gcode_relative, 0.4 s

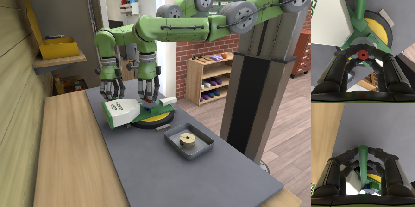R 662 -234 67, 9 18 -98, -90 -42 -16, 16, tips 18 -16 146, 18 17 146, -18 17 146, -18 -16 146. L 567 -84 102, 1 0 -100, -84 -54 -1, 0, tips 19 5 145, 18 -6 147, -18 -7 145, -18 7 146. Base. Camera 893 444 411, -49 -73 -48, -82 57 -3

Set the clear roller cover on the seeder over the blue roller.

T1 G91 G1 X0.0 Y0.0 Z0.0 A0.0 B0.0 C0.0 S1.8
T2 G91 G1 X0.0 Y-0.1 Z2.8 A-0.3 B0.6 C1.6 S19.2
T2 M100 (thumb) 0.1 20.4 3.9
T2 M100 (index) 0.0 -26.0 6.2
T2 M100 (middle) 0.0 -21.2 5.7
T2 M100 (ring) 0.0 24.4 6.7
